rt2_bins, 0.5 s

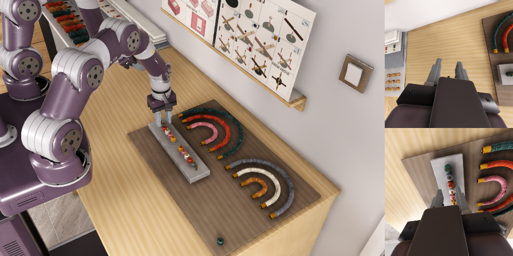R 453 62 90, 1 1 -100, 100 1 1, 31. L 483 300 203, 67 18 -72, -18 -90 -39, 36. Base. Camera 36 -864 973, 37 64 -67, 86 -50 0

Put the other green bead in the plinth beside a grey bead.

0 116 36 130 128 128 128 171 128 128 128 128 128 128 158 128 128 128
